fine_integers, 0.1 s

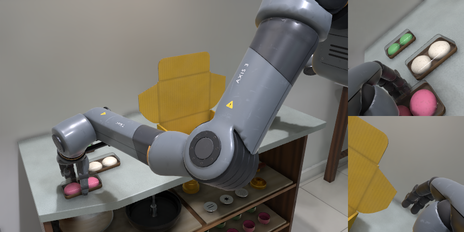R 519 -1 196, 29 26 -92, 89 28 36, 66, tips 17 5 124, 27 88 125, 6 88 125, -16 89 121. L 386 602 20, -1 -1 -100, -98 -20 1, 52, tips 17 -12 124, 27 -80 125, 6 -80 125, -13 -40 63. Base. Camera -350 587 522, 86 -30 -41, -34 -94 -2
51942,-82,19570,17343,24451,5908,6632,1689,524,12374,2729,8776,12506,560,8835,12458,-1633,8865,12112,38622,60156,1979,24199,-19846,2,5191,1680,-1163,12364,2656,-7992,12467,560,-8017,12467,-1318,-4028,6339,0,0,0

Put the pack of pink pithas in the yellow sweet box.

51938,-95,19576,17345,24452,5911,6634,1700,502,12310,2740,8797,12506,560,8852,12458,-1658,8841,12112,38631,60168,3061,24205,-19843,4,3691,1774,-2233,12291,2656,-7395,12469,560,-7493,12381,-1316,-4026,6118,4,0,-1
